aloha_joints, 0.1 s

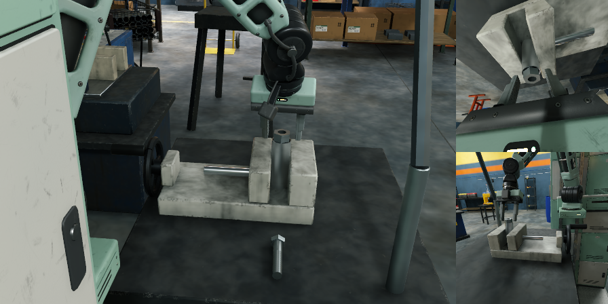R joints 27 21 -21 113 41 36 107, 631 -432 158, 40 -3 -92, 6 100 -1, 52. Torso joints 729. Camera -233 -413 525, 90 9 -43, 10 -99 1
[0.465, 0.370, -0.359, 1.964, 0.713, 0.620, 1.875, 0.47, 0.729]

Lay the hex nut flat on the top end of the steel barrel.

[0.465, 0.368, -0.360, 1.965, 0.711, 0.622, 1.876, 0.48, 0.729]
